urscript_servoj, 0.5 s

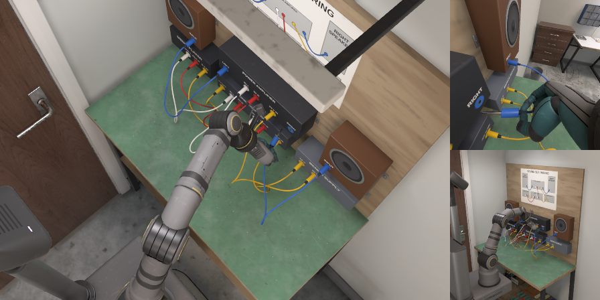R joints -6 23 18 79 137 -75 -33, 572 71 240, 56 13 -82, -17 -95 -27, 0, tips 11 29 90, 16 40 91, 6 38 53. Torso joints 539. Base. Camera 99 -264 1593, 26 29 -92, 74 -67 0
servoj([-0.1107, 0.3982, 0.3133, 1.3704, 2.3963, -1.3027, -0.5697])
rq_move(255)
set_thumb([0.011, 0.029, 0.090])
set_index([0.016, 0.040, 0.091])
set_middle([0.006, 0.038, 0.053])
set_torso([0.539])
set_base([0.000, 0.000, 0.0000])

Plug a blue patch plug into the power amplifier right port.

servoj([-0.2011, 0.5542, 0.2766, 1.1405, 2.3722, -1.5389, -0.3892])
rq_move(254)
set_thumb([0.016, 0.039, 0.086])
set_index([0.019, 0.031, 0.085])
